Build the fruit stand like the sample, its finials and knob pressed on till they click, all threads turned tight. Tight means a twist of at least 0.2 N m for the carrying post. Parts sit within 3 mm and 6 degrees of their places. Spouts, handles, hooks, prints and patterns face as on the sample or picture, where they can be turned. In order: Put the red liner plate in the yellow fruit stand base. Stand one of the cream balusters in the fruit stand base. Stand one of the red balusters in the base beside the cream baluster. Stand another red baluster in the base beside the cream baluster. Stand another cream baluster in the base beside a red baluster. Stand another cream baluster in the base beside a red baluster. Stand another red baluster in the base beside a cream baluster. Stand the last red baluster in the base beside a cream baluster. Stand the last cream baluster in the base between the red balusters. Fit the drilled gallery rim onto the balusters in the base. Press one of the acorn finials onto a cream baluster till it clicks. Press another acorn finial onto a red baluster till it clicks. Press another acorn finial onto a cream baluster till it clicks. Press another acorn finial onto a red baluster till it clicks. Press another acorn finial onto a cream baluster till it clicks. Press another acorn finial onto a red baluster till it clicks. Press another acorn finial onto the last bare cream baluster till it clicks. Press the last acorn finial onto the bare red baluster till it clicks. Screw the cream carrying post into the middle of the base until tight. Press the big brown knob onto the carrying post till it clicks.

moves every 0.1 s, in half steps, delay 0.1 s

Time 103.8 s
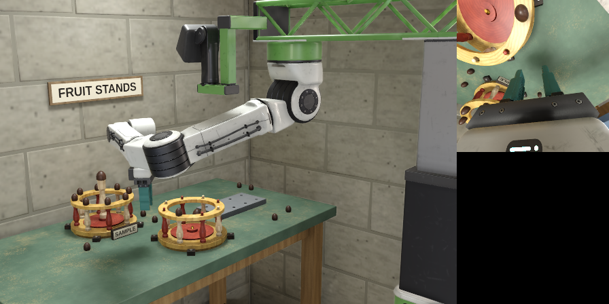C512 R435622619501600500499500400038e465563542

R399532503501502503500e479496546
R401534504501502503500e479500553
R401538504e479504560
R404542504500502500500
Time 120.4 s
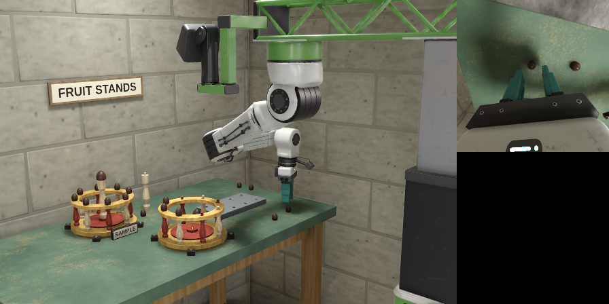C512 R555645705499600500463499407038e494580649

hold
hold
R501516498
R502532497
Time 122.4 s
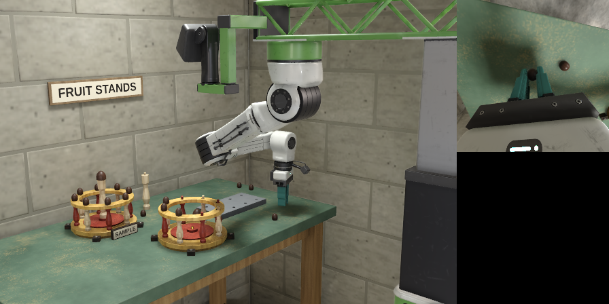C512 R548645697500600501462501407019e489581643

R429460418e427486424
R429462418e431484417
R427464417e436482410
R427464417e440480406
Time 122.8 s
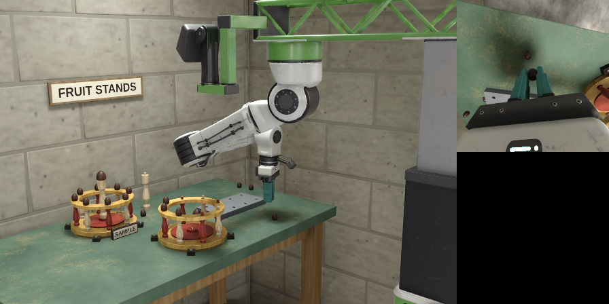C512 R534636680500600501462501408019e473578627

R428466415e445476400
R427466417e451472397
R427466417e457470391
R427466417e465468386
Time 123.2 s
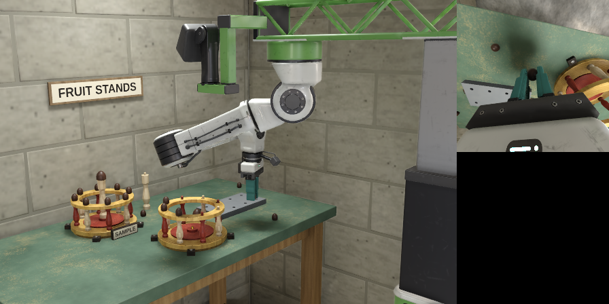C512 R518629663500600501462500408019e462573606

R429466418e472464382
R429466418e482460378
R427468417e492458373
R427468417e502456372
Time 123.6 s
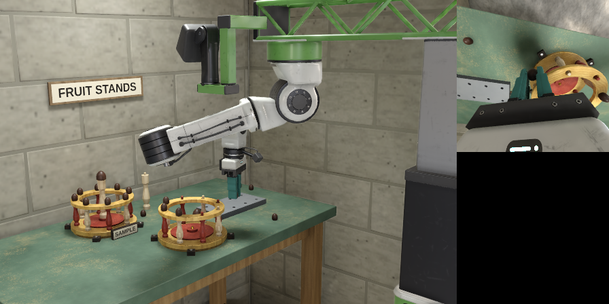C512 R503622645500600501462500408019e456566581

R427470417e513458369
R429476418e524458374
R431486422
R439496431
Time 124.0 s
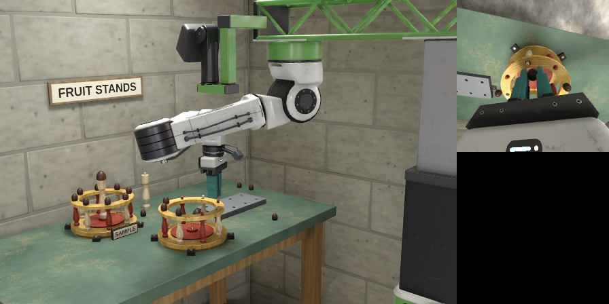C512 R487617628500600500462500408019e458557553

R457508452
R476518474
R490514489
hold
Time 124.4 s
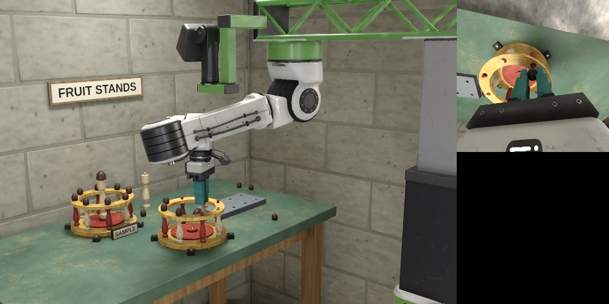C512 R480619619500600500462500408019e464554538

hold
hold
R501514503
R500530504
R501534503
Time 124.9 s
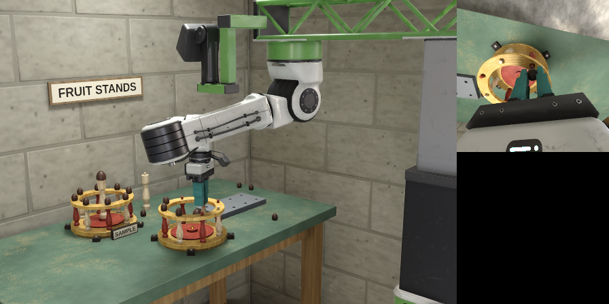C512 R479620619500600500462500408019e465555538

R500530500
R500528500
R502526501
R502524501e501508503
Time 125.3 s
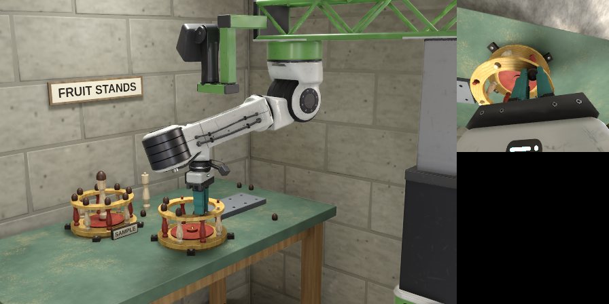C512 R479627619500600500462500407019e466559538

R500528500
R500530500
hold
hold
R500516500500500500511
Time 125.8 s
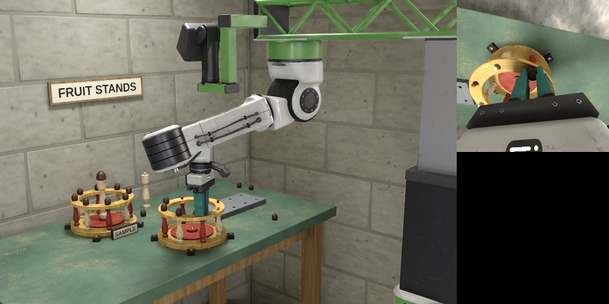C512 R480627619499600500462500408019e465559538

R500504500500500500516
R500500500
hold
hold
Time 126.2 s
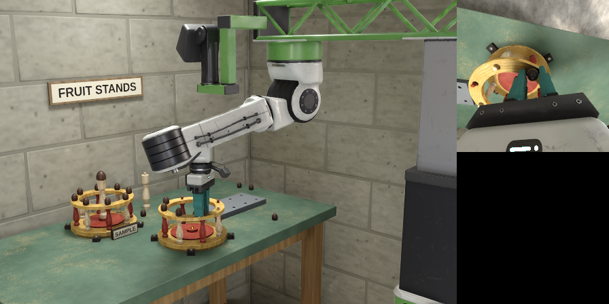C512 R480628619499600500462500408032e465559538

R500496500
R500482500
R502466501
R509448508
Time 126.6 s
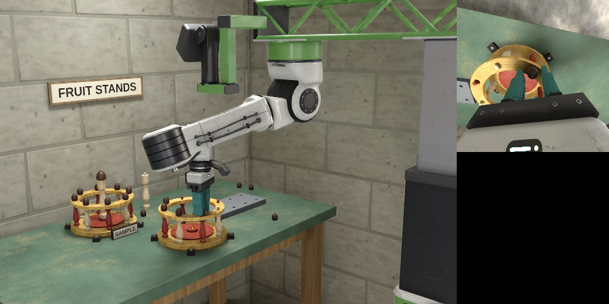C512 R479625619499600500462500408035e465559538

R519440519
R537456539e468484555
R554482557501500498503e464502581
R565506569
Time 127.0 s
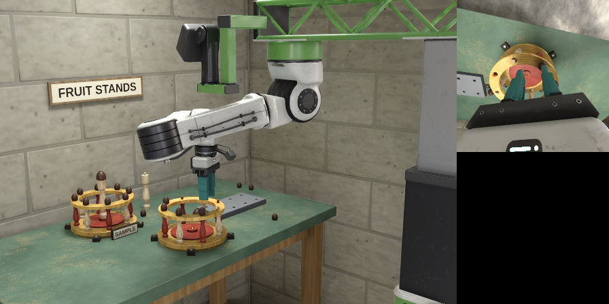C512 R485615625499600500462500408035e461554544

R571522575
R573532576500502500500
R573534576
R573534576e502538626
